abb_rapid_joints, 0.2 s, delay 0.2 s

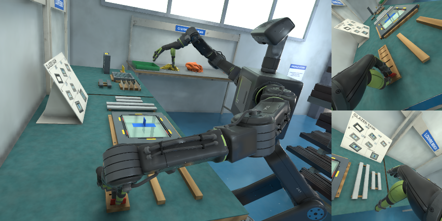R joints 109 67 -76 110 -104 82 -137, 497 -304 294, 17 0 -99, 99 0 17, 96, tips 15 -12 123, 21 106 124, 4 106 125, -13 107 122, -28 104 102. L joints 87 64 -102 41 142 -82 -97, 490 513 36, 3 -8 -100, -40 91 -8, 0, tips 15 -37 123, 24 -53 126, 6 -53 125, -10 -40 62, -21 -39 56. Torso joints 327. Base. Camera 378 952 454, 5 -94 -34, -98 -10 14
T_ROB_R: MoveAbsJ [108.9,66.8,-76.3,110.0,-104.1,82.3,-137.3], vmax, fine, tool0;
T_ROB_R: g_MoveTo 96.0;
T_ROB_R: Set_thumb [15.0,-12.0,123.1];
T_ROB_R: Set_index [21.1,105.6,124.2];
T_ROB_R: Set_middle [3.9,106.3,125.3];
T_ROB_R: Set_ring [-12.5,106.7,121.6];
T_ROB_R: Set_little [-28.2,104.4,102.2];
T_ROB_L: MoveAbsJ [86.9,63.6,-101.7,40.6,142.4,-82.4,-96.9], vmax, fine, tool0;
T_ROB_L: g_MoveTo 0.5;
T_ROB_L: Set_thumb [15.3,-37.4,123.4];
T_ROB_L: Set_index [24.2,-52.5,125.6];
T_ROB_L: Set_middle [6.4,-53.3,124.5];
T_ROB_L: Set_ring [-9.7,-40.1,61.7];
T_ROB_L: Set_little [-20.6,-39.3,55.7];
Set_torso [326.6];
Set_base [0.0,0.0,0.0];

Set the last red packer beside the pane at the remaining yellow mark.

T_ROB_R: MoveAbsJ [108.9,66.9,-76.3,110.0,-104.0,82.3,-137.3], vmax, fine, tool0;
T_ROB_L: MoveAbsJ [94.6,72.9,-101.4,64.0,134.8,-70.8,-76.0], vmax, fine, tool0;
T_ROB_L: g_MoveTo 0.0;
T_ROB_L: Set_thumb [16.0,-42.7,121.3];
T_ROB_L: Set_index [22.4,-46.8,124.2];
T_ROB_L: Set_middle [6.3,-50.5,123.3];
T_ROB_L: Set_ring [-9.6,-41.0,57.0];
T_ROB_L: Set_little [-21.1,-40.4,52.4];
Set_base [0.1,0.0,0.0];
